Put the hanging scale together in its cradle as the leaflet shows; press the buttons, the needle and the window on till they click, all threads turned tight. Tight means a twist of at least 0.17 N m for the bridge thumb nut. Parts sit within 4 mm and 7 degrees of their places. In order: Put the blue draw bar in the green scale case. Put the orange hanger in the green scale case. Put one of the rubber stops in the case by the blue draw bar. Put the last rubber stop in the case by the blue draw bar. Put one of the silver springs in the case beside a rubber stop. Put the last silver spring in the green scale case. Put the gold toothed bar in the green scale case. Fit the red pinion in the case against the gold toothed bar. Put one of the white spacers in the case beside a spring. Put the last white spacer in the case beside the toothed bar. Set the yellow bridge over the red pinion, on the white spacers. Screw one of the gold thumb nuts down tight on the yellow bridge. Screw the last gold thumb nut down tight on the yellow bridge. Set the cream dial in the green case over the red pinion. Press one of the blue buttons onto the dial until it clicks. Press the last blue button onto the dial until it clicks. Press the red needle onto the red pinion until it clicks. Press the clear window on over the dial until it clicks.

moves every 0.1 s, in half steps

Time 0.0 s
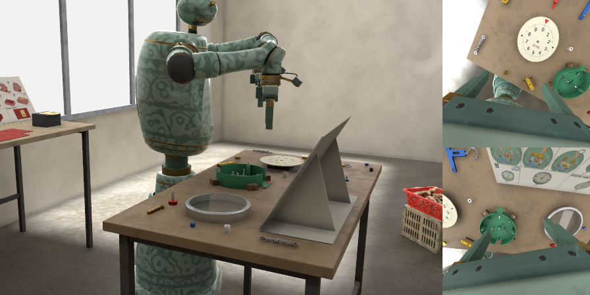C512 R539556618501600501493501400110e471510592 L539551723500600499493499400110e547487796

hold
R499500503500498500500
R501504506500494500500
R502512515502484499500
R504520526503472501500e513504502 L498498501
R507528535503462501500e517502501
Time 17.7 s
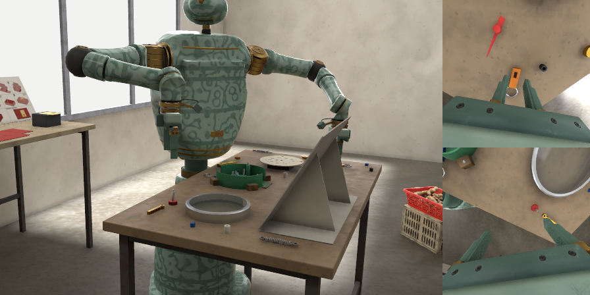C512 R462576598500600500530500405110e391507609 L618604712500600500488500599030e603517775

hold
hold
hold
hold
hold
L502512499
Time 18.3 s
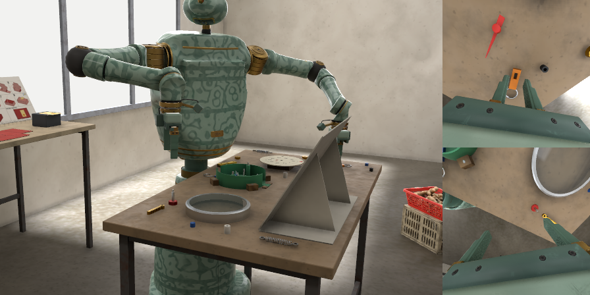C512 R462576598500600500530500405110e391507609 L618605711500600500488500599030e603518775

L503524498
L502526499500502500500
L500520500
L500510500
hold
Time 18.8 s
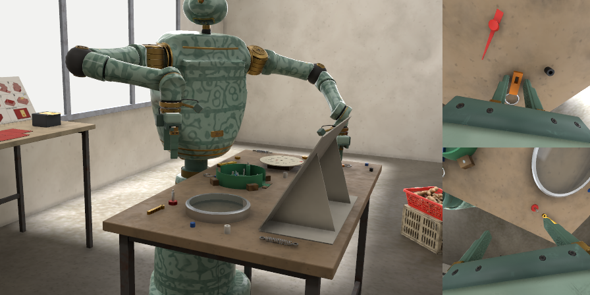C512 R462576598500600500530500405110e391507609 L619611711500600500489500599030e604520773

hold
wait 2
L498500501500500500482
hold
hold
L500498500500500500492
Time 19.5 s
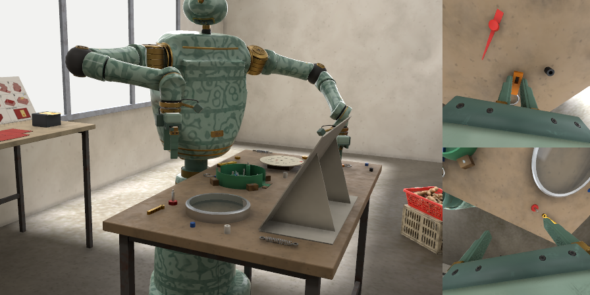C512 R462576598500600500530500405110e391507609 L618611711500600500489500599017e604520773

L500490500
L500474500
L493454497
L484434489500502500500
L464430470500506500500
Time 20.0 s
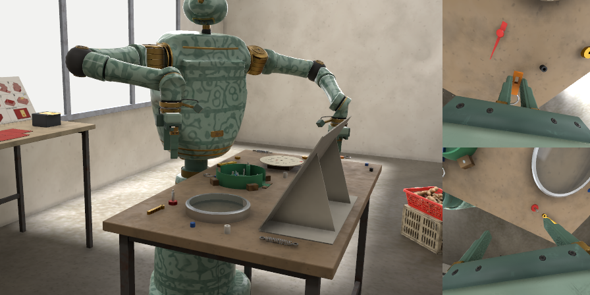C512 R462576598500600500530500405110e391507609 L617602710500600500489500599017e603517775

L439440448500512500500
L420462432500514500500e515510451
L406482421501516502500e519518430
L401494417501518502500
L401500417500518500500
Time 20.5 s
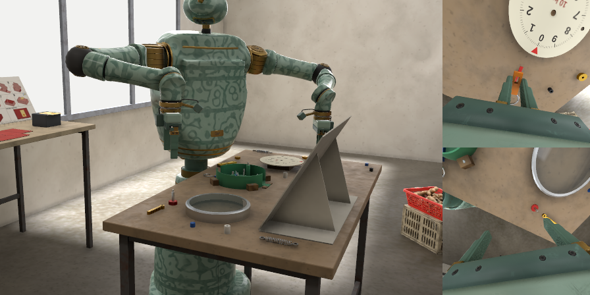C512 R462576598500600500530500405110e392507609 L593593690500600500504500600017e607520762

L401500417498518501500
L399498416498518501500
L400498418500518500500
L401500417500518500500
L400500415498518501500
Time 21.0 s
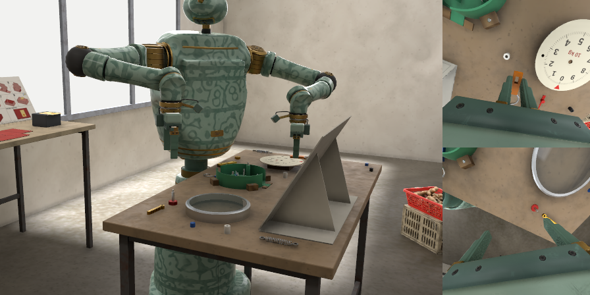C512 R462576598500600500530500405110e392507609 L569593670500600500518500598017e605528732

L400500418498518501500
L402498418498516501500
L404498417498516501500
L411500425498516501500
L422504435497514499500
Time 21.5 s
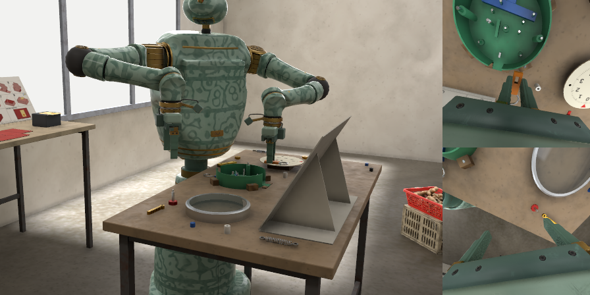C512 R462576598500600500530500405110e392507609 L541593647499600500535500594017e592531703

L436512447497512499500
L453520460498508501500
L471524475498506501500
L487522489
L498516497
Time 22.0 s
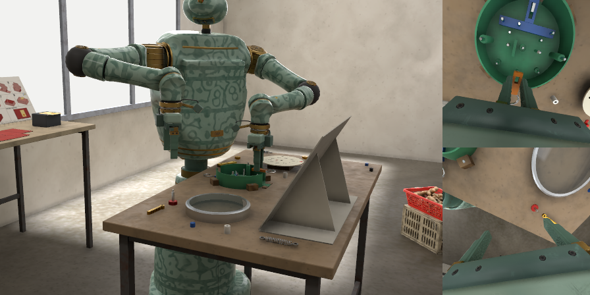C512 R462576598500600500530500405110e392507609 L532598639499600500540501592017e581535693

hold
hold
hold
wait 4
L498502501
L498506501503500501500
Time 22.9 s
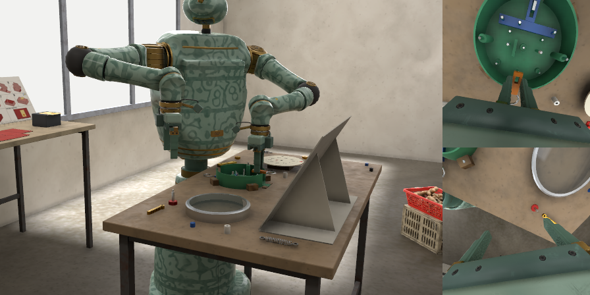C512 R462576598500600500530500405110e392507609 L532599639499600499540501592017e581536693

L498508501
L501510502
L501510502
L500510500
L500510500
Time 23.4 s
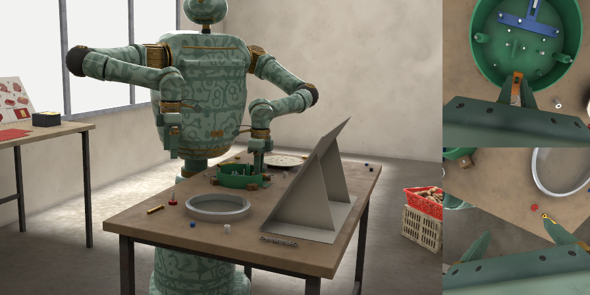C512 R462576598500600500530500405110e392507609 L532602639499600501540500592017e580538693

L500510500
L501510502
L499510503
L500510500
L500510500
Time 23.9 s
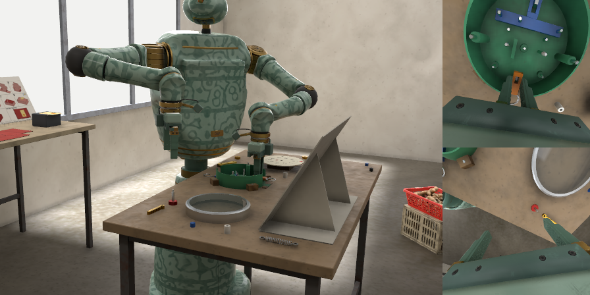C512 R462576598500600500530500405110e392507609 L532605639499600501540500592017e579539694

L500510500
L498510501
L498510501
L498510501
L501510502
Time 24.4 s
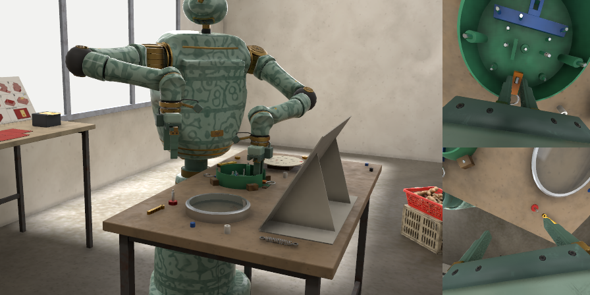C512 R462576598500600500530500405110e392507609 L532608639499600501540500592017e579541694

L501510502
L500508500
hold
hold
L500500500
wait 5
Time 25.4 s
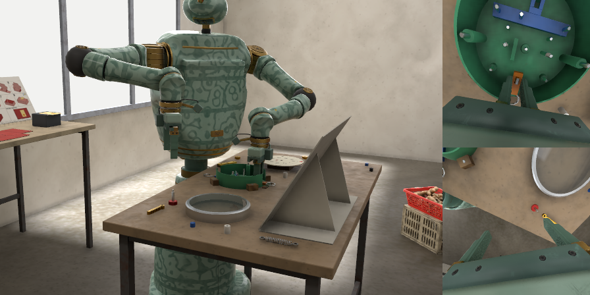C512 R462576598500600500530500405110e392507609 L532609639499600501540500592017e578542694

L498500501500500500510
hold
hold
hold
L501492502
L501478502
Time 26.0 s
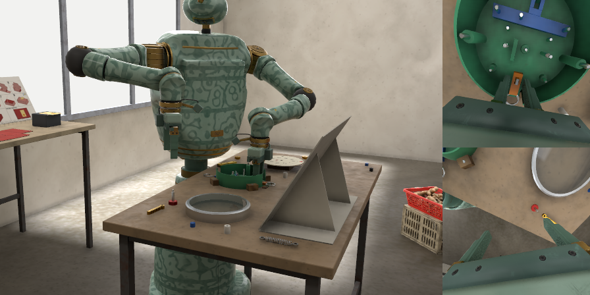C512 R462576598500600500530500405110e392507609 L532609639499600501540500592027e578542694

L500460500
L500440500
L507436503500496500500
L521446511500488500500
L541464522501478502500
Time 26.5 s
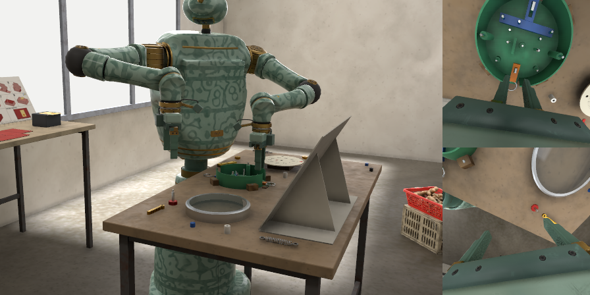C512 R462576598500600500530500405110e392507609 L534596640499600500536500593027e583533694

L567484534501466502500
L587496544500454500500
L600500550502446499500
L607500555502440499500
L610500556502440499500
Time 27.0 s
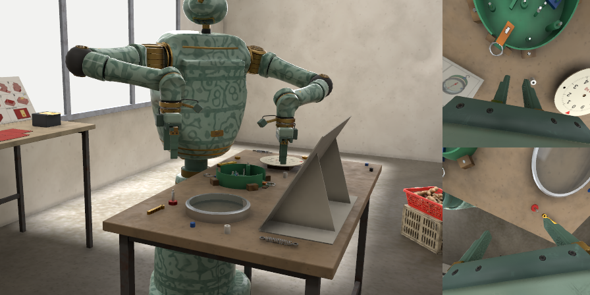C512 R462576598500600500530500405110e392507609 L557594651498600500494500600027e598529711

L610500556502440499500
L610500556502442499500
L610500556500442500500
L610500556499440498500
L610498556501440497500
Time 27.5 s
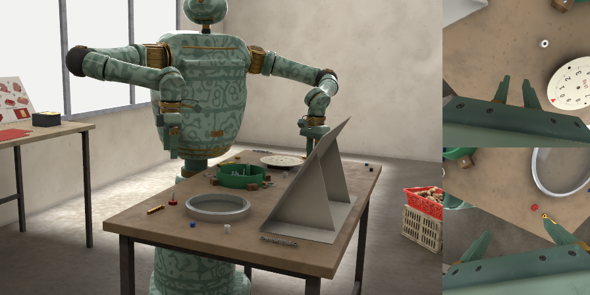C512 R462576598500600500530500405110e391507609 L587594666499600499443500582027e607524735

L610498556502440499500
L609500554502440499500
L609500554502440499500
L610498556500442500500
L612498555499442498500
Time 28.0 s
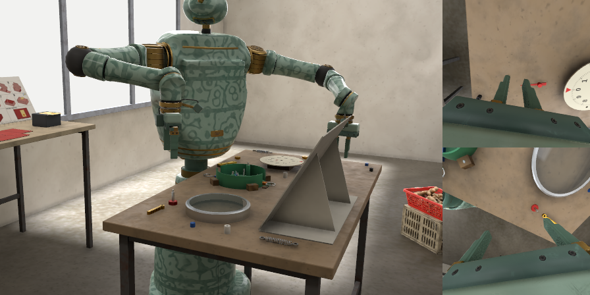C512 R462576598500600500530500405110e392507609 L617594680499600500408499540027e608521750

L609500554501442497500
L603502552502442499500
L596506548502448499500
L582516540501456497500
L561528531501468497500
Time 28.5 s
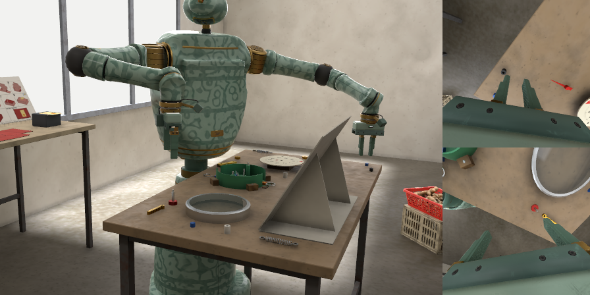C512 R462576598500600500530500405110e392507609 L641595692499600500400499495027e608520753

L539538519499480498500
L519538508500490500500
L507528503
L500516500
L500506500499500498500
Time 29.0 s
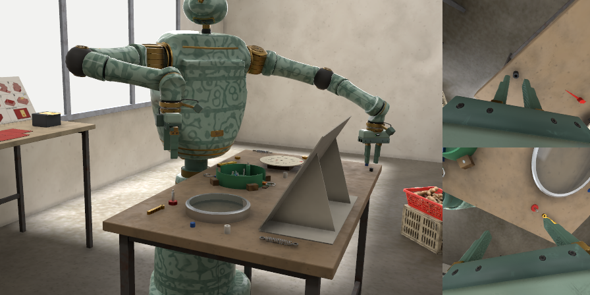C512 R462576598500600500530500405110e392507609 L649604696499600500402499481027e608524750

hold
hold
hold
hold
L500512500
L501526502
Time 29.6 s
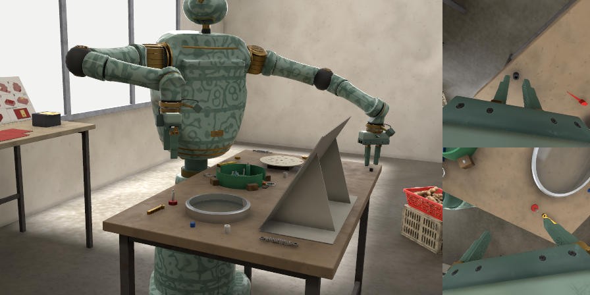C512 R462576598500600500530500405110e392507609 L649606696500600500402500481027e607525750

L501528502
L500520500
L500508500
L498502501
hold
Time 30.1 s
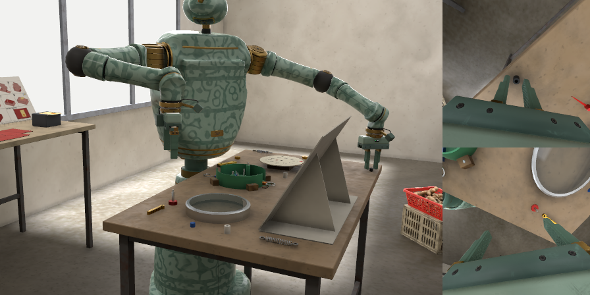C512 R462576598500600500530500405110e392507609 L649609696500600500402499481027e607527749

hold
hold
L500500500502500499483
hold
L500498500500500500500
hold
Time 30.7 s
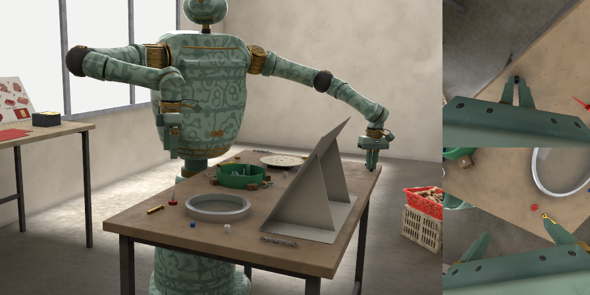C512 R462576598500600500530500405110e392507609 L649609696500600500402500481011e607527748

L500490500
L498478501
L493458500500502500500
L484438496500508500500
L463432489500518500500
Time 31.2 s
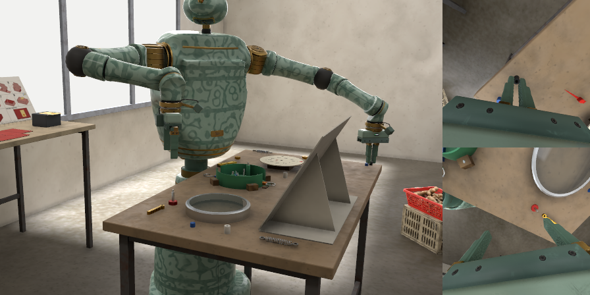C512 R462576598500600500530500405110e392507609 L647601695500600500401500483011e608523752

L435438481500530500500e504466530
L407458474501542502500
L390478468501552502500
L383494465501554502500
L378500463501556502500
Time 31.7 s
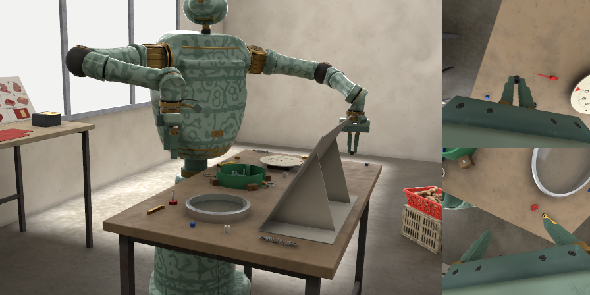C512 R462576598500600500530500405110e392507609 L624592688501600500402501522011e608519757

L378500463499556503500
L379500465499558503500
L381502464501558502500
L381502464501556502500
L381502464501556502500
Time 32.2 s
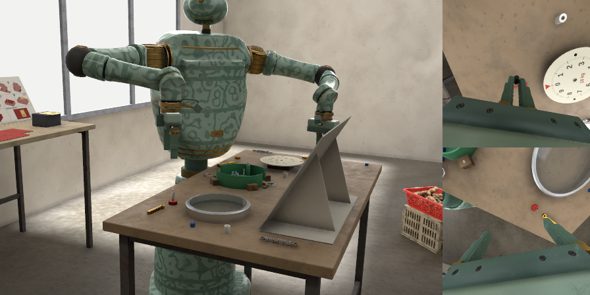C512 R462576598500600500530500405110e392507609 L595592680501600500423500563011e608522748

L381500464501556502500e495514429
L381500464499556503500
L383498465499554503500
L383500465500554500500
L382498463500556500500
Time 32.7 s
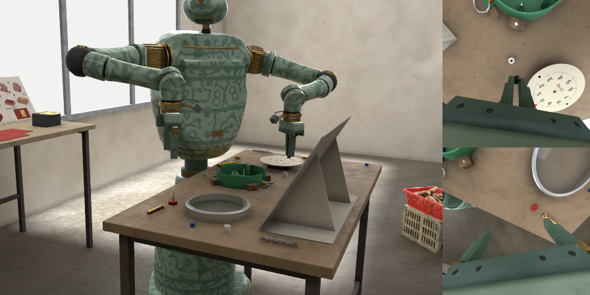C512 R462576598500600500530500405110e392507609 L564592670500600500464500593011e604527726

L383500465500556500500
L383500465499554503500
L386500465499554503500
L389502466499552503500
L400512469500546500500
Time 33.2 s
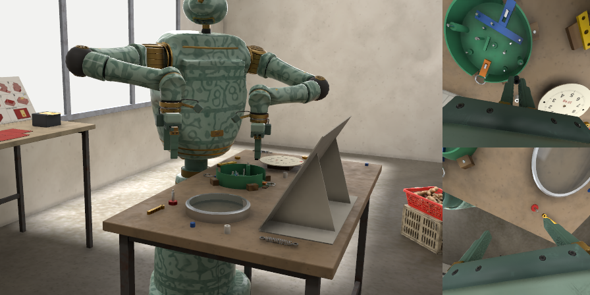C512 R462576598500600500530500405110e392507609 L533592661500600500514500599011e590531700

L418526476500538500500
L441538484498528501500
L467544492498516501500
L486540497498506501500
L497528499
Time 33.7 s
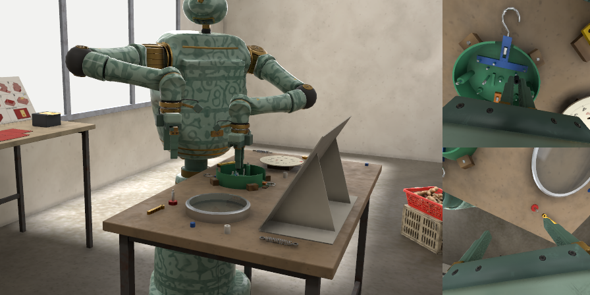C512 R462576598500600500530500405110e392507609 L516601656500600500540500592011e578539692

L500516500e496520509
L501506502500500500500
hold
hold
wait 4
L502502499
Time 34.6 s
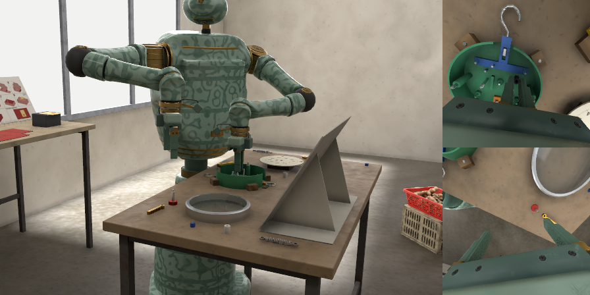C512 R462576598500600500530500405110e392507609 L516603656500600500540500592011e578542694

L502506499498500501500
L502510499
L500510500
L500510500
L498510501
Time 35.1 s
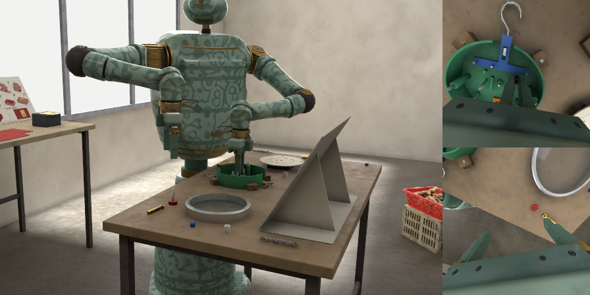C512 R462576598500600500530500405110e392507609 L516606655499600500540501592011e578543695

L498512501
L500512500
L500508500
hold
L500500500
hold
L500500500500500500497
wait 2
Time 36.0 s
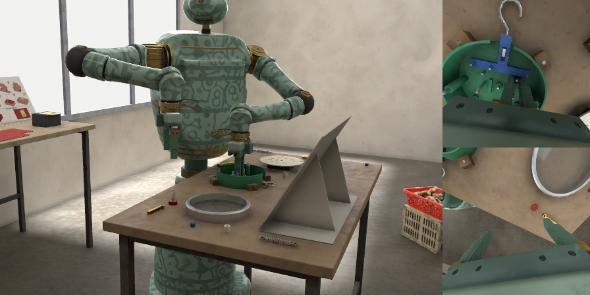C512 R462576598500600500530500405110e392507609 L516608655499600500540500592012e577545695

hold
L500500500500500500514
hold
hold
L499498503
L499494503
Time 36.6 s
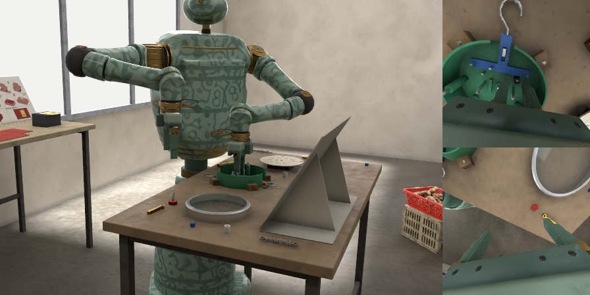C512 R462576598500600500530500405110e392507609 L516608655499600500540500592026e577545695

L501480502
L500462500
L501442502500498500500
L509436507500496500500
L527452521500488500500
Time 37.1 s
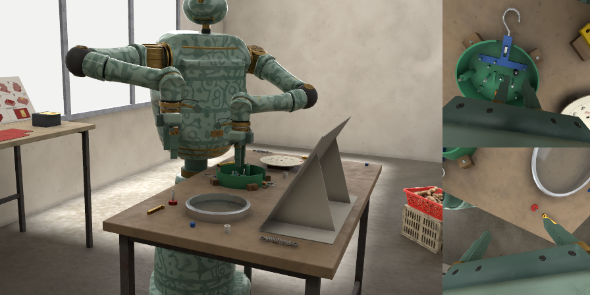C512 R462576598500600500530500405110e392507609 L517597656499600499539501592026e580537693

L549472539500478500500
L572488557500468500500
L589496571502462499500e572490590
L598500579502458499500
L602500581502454499500
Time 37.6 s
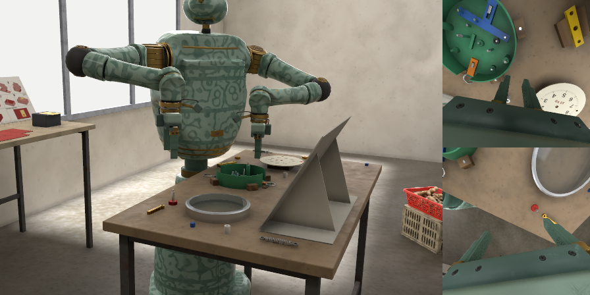C512 R462576598500600500530500405110e392507609 L533593669500600499515501599026e597532712

L603500583500454500500
L603500583500454500500
L603500583502454499500
L603502583502454499500
L605502582502454499500
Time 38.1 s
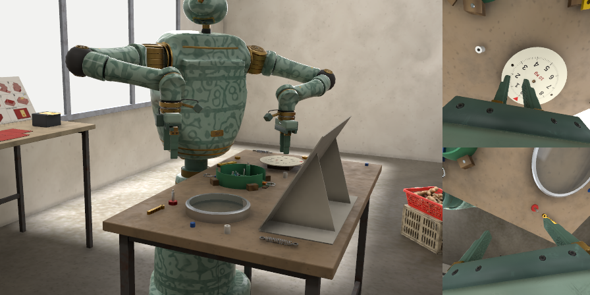C512 R462576598500600500530500405110e391507609 L564594692500600499469501595026e607525750

L602500581502456499500
L602500581502454499500
L601498580500454500500
L601498580500456500500
L596504575502458499500
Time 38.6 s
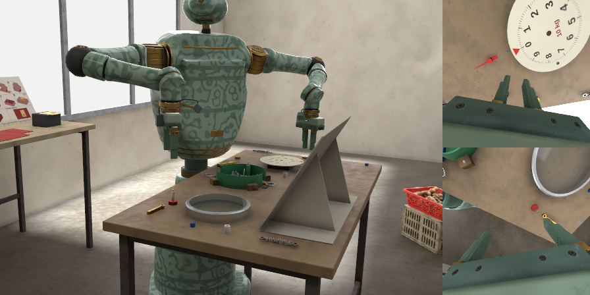C512 R462576598500600500530500405110e392507609 L591594714500600499433500574026e601512781

L586512565502462499500
L568524552500470500500
L545536536500480500500
L527540521502488499500
L512532509
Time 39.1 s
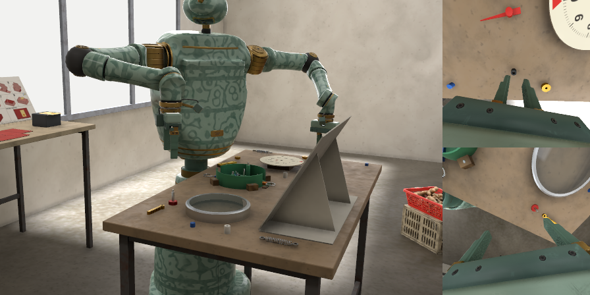C512 R462576598500600500530500405110e392507609 L607601726499600500417500556026e598509788

L502522503
hold
hold
hold
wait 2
L501506495
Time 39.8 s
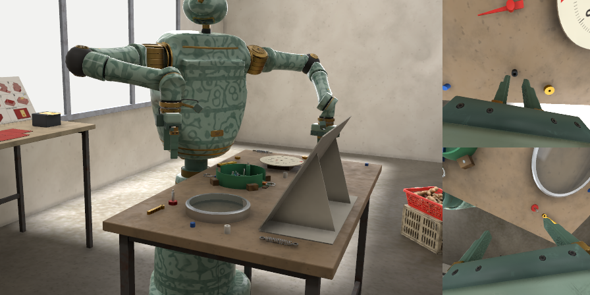C512 R462576598500600500530500405110e392507609 L608604726500600500417500556026e598510787

L503514489
L502520492
L501522497
L500518500
L500512500
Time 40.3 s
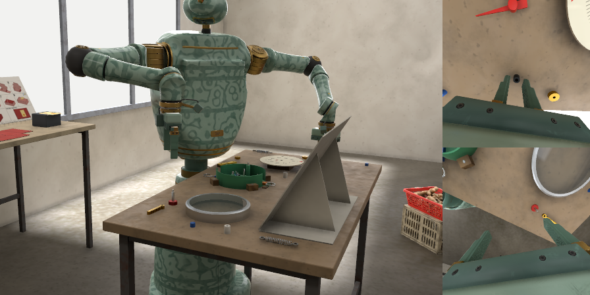C512 R462576598500600500530500405110e392507609 L608608724500600500417500556026e600512784

hold
hold
hold
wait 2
L500500500499500498484
hold
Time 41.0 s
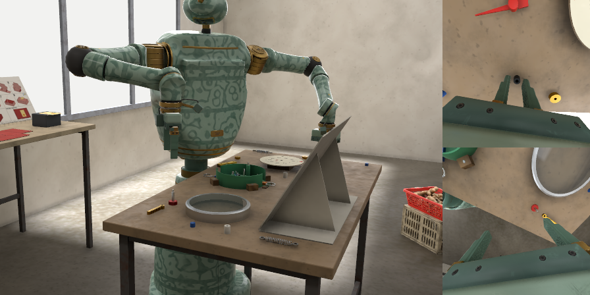C512 R462576598500600500530500405110e392507609 L608609724500600500417500556013e600513784

L498500501
hold
L498490501
L498476501
L495456496500502500500
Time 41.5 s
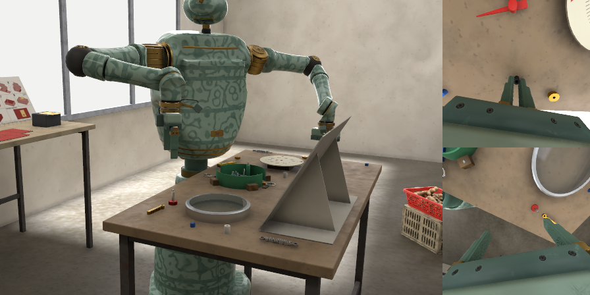C512 R462576598500600500530500405110e392507609 L608607724500600500417501556011e599512785

L486436488500506500500
L467432473501514502500
L445440454501522502500
L424460436500530500500
L413480424500536500500
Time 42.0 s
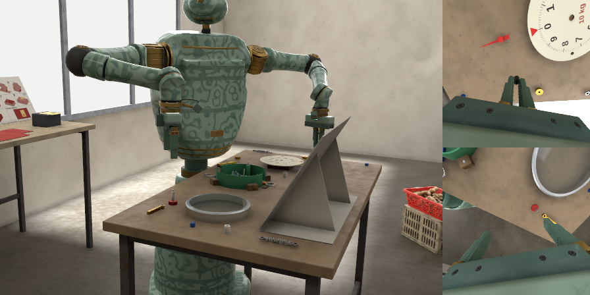C512 R462576598500600500530500405110e392507609 L597592715501600500426501568011e600511783

L407494418500538500500e536538411
L404500417500538500500
L404500417500540500500
L405500419500540500500
L404498417498538501500
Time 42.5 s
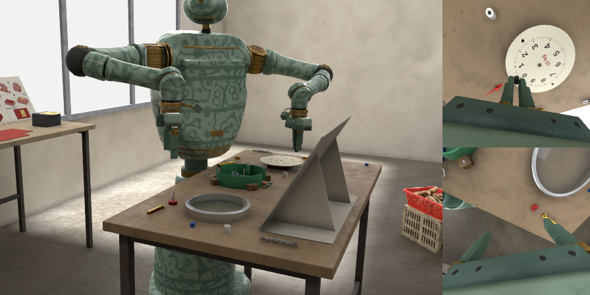C512 R462576598500600500530500405110e392507609 L572591693501600500455501589011e608522755

L404500417498538501500
L405500419500540500500
L405500419500540500500
L404498417498538501500
L404498417498538501500
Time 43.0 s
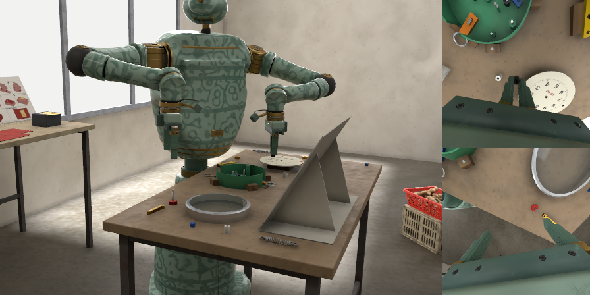C512 R462576598500600500530500405110e392507609 L546591671501600500489501599011e601530719

L404500417498538501500
L404500417498538501500
L407500418498538501500
L409500422499538503500
L419510430499534503500
